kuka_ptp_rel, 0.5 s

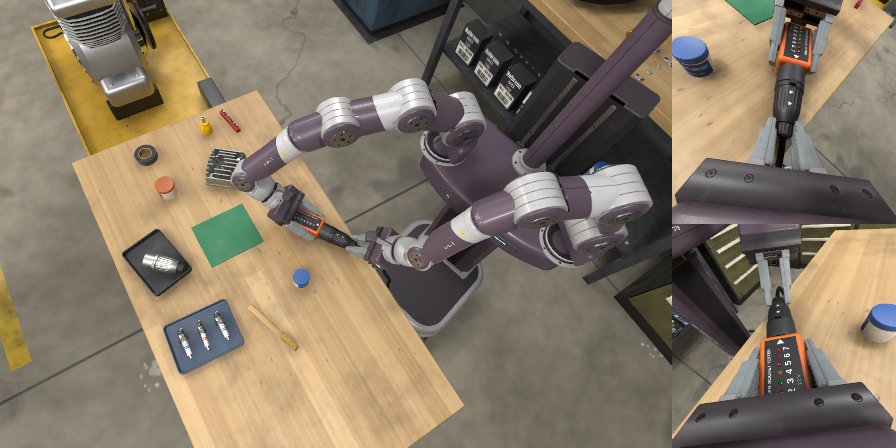R joints 33 63 24 48 -150 -95 -155, 427 -299 29, -29 78 -55, 94 35 0, 56. L joints -38 22 54 80 -59 -29 -146, 385 -186 28, 19 -68 -71, -94 -34 8, 24. Torso joints 729. Base. Camera 773 -1 1060, -35 -23 -91, -70 71 9

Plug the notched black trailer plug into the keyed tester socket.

R: PTP_REL {A1 0.31, A2 -0.44, A3 0.34, A4 0.42, A5 1.28, A6 0.96, A7 0.81}
R: GRIP(46.1)
L: PTP_REL {A1 -2.50, A2 -3.12, A3 3.94, A4 -0.59, A5 8.19, A6 1.77, A7 -3.14}
L: GRIP(0.0)
